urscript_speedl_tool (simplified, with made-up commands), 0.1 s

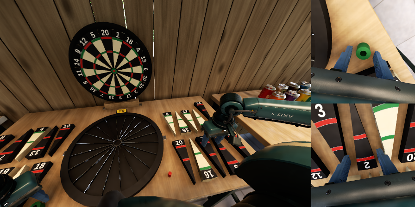R 245 408 273, 0 100 0, -98 0 -18, 57. L -376 443 71, 0 100 0, -64 0 -77, 46. Base. Camera 1274, 0 58 81, 100 0 0

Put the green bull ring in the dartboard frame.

right: speedl(in_tool([0.000, 0.000, 0.000, 0.00, 0.00, 0.00]), a=5)
right: rq_move(122)
left: speedl(in_tool([-0.002, 0.002, 0.014, 0.00, 0.00, 0.00]), a=5)
left: rq_move(241)
set_base([0.000, 0.000, 0.00])
